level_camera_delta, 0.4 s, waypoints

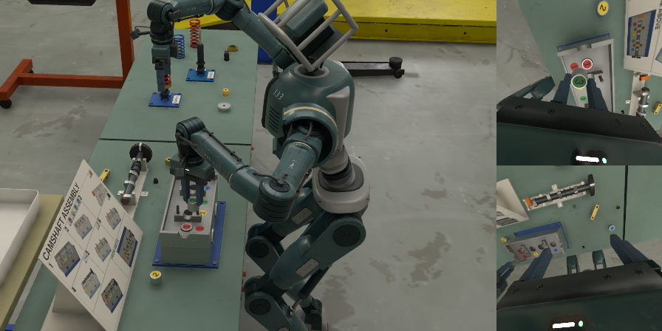R -236 857 1774, 0 100 0, 4 0 100, 110. L -127 1028 1400, 0 100 0, -88 0 48, 30. Base. Camera 1229, 1 55 84, 100 -2 0

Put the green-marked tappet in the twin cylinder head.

R500500500500500500500 L489513600501478500494 B499500500
